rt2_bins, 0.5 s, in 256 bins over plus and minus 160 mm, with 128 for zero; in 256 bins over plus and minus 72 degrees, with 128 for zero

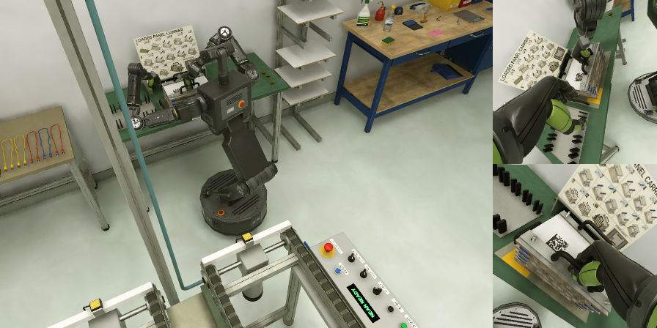R 377 29 1029, 0 1 -100, 99 -12 0, 0, tips 15 45 123, 21 51 125, 4 48 122, -13 47 122, -28 48 109. L 341 276 1164, 0 0 -100, -43 90 0, 50, tips 15 -15 124, 21 -79 125, 4 -79 125, -13 -80 121, -28 -81 110. Base. Camera -1396 1066 2442, 52 -45 -73, -66 -75 -1

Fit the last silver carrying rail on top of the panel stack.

0 128 128 125 128 128 128 255 126 133 124 128 132 131 128 128 128 128 131 128 128 130 128 128 128 128 128 128 128 123 128 128 128 128 128 128 128 128 128 128 128 128 128 128 128 128 128 128
